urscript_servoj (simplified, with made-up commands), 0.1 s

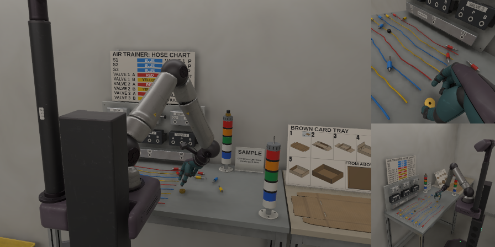R joints 23 50 -12 104 77 54 -107, 486 -96 59, -16 39 -91, 93 37 0, 29, tips 15 16 124, 15 77 126, 6 44 74, -10 40 66, -21 39 60. Torso joints 761. Base. Camera -801 -381 641, 95 20 -24, 21 -98 1
servoj([0.4081, 0.8774, -0.2091, 1.8074, 1.3386, 0.9469, -1.8674])
rq_move(178)
set_thumb([0.015, 0.016, 0.124])
set_index([0.015, 0.077, 0.126])
set_middle([0.006, 0.044, 0.074])
set_ring([-0.010, 0.040, 0.066])
set_little([-0.021, 0.039, 0.060])
set_torso([0.761])
set_base([0.000, 0.000, 0.0000])

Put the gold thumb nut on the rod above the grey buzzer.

servoj([0.4284, 0.9463, -0.1929, 1.7715, 1.3615, 0.9352, -1.9078])
rq_move(196)
set_thumb([0.015, 0.021, 0.125])
set_index([0.015, 0.073, 0.126])
set_ring([-0.010, 0.041, 0.066])
